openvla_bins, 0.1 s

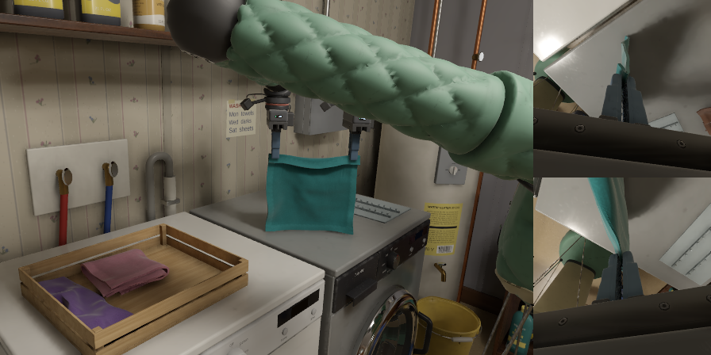R 238 -61 1097, -3 97 26, -6 -26 96, 4. L 23 -65 1084, -3 97 25, -6 -25 96, 4. Base. Camera 449, 4 -97 -26

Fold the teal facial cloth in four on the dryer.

127 131 135 128 128 128 12 128 130 136 128 128 128 11 128 128 128
